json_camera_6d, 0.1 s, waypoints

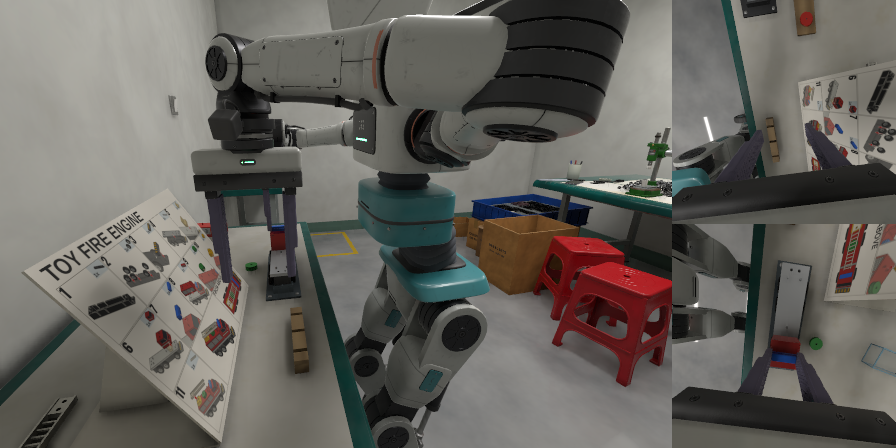R -162 5 890, 1 95 30, -98 6 -17, 43. L -108 63 441, 1 95 30, -98 7 -17, 77. Base. Camera 395, -1 -95 -30
{"right": {"position": [-0.162, 0.005, 0.890], "rotation": [0.176, 0.295, -0.939, -0.984, 0.059, -0.165], "gripper": 0.043}, "left": {"position": [-0.108, 0.063, 0.441], "rotation": [0.182, 0.290, -0.939, -0.983, 0.066, -0.170], "gripper": 0.077}, "base": [0.000, 0.000, 0.000]}

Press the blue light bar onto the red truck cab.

{"right": {"position": [-0.162, 0.009, 0.891], "rotation": [0.170, 0.297, -0.940, -0.985, 0.069, -0.156], "gripper": 0.033}, "left": {"position": [-0.110, 0.064, 0.442], "rotation": [0.182, 0.285, -0.941, -0.983, 0.067, -0.170], "gripper": 0.077}, "base": [0.001, 0.000, 0.000]}
